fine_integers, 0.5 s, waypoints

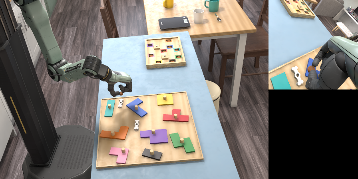R 490 -175 884, 1 0 -100, 82 58 1, 4, tips 22 38 129, 24 70 130, 8 52 85, -13 49 76. Base. Camera 747 -1364 1848, -13 78 -61, 99 9 -9
49027,-17489,88375,14369,27803,102,397,2216,3834,12865,2421,7043,13024,815,5240,8501,-1333,4883,7572,0,0,0

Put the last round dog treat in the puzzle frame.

52725,1390,88276,9625,29833,330,239,2215,3944,12830,2431,6998,13024,808,5241,8563,-1336,4881,7649,-1,1,0
